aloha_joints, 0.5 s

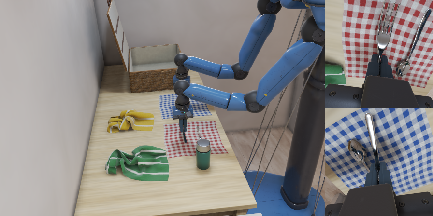R joints 14 12 96 0 -108 -87, 496 -316 74, 0 0 -100, 96 -29 0, 7. L joints -24 25 77 0 -102 -68, 541 11 74, 0 0 -100, -100 3 0, 7. Torso joints 716. Base. Camera 707 1207 926, -5 -85 -52, -99 10 -6
[-0.419, 0.435, 1.347, -0.003, -1.783, -1.180, 0.07, 0.237, 0.218, 1.669, 0.003, -1.887, -1.514, 0.07, 0.716, 0.000, 0.000, 0.000]

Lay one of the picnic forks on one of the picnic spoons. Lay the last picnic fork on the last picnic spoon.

[-0.479, 0.308, 1.456, 0.003, -1.762, -1.160, 0.05, 0.287, 0.194, 1.617, -0.001, -1.804, -1.788, 0.05, 0.716, 0.000, 0.000, 0.000]
